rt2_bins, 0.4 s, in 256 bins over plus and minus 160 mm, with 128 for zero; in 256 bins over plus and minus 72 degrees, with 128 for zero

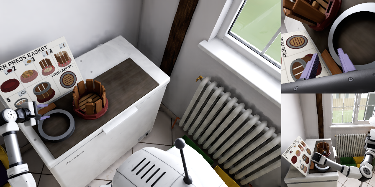R 812 121 100, 21 -69 -69, -79 29 -54, 47. Base. Camera 109 158 1167, 42 -40 -82, -57 -82 11

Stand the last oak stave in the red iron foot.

0 160 172 102 107 178 153 146 128 128 128
